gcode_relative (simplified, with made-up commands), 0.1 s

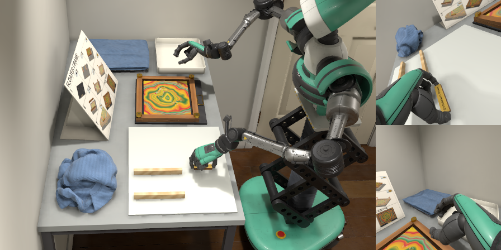R 548 -362 151, 74 0 -67, 28 -91 31, 31, tips 15 24 124, 24 70 125, 6 70 125, -10 40 66, -21 39 59. L 515 205 23, -1 -15 -99, -100 2 1, 45, tips 15 -4 125, 15 -84 125, 6 -44 67, -10 -40 59, -21 -40 54. Base. Camera 820 1509 1300, -14 -76 -63, -99 12 7

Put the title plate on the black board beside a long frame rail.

T1 G91 G1 X0.0 Y0.0 Z0.0 A0.0 B0.0 C0.0 S31.8
T2 G91 G1 X-0.8 Y0.3 Z2.6 A0.0 B0.0 C0.0 S29.9
T2 M100 (middle) 0.0 0.0 -1.4
T2 M100 (ring) 0.0 -1.0 -0.3
T2 M100 (little) -0.2 -0.3 -1.0
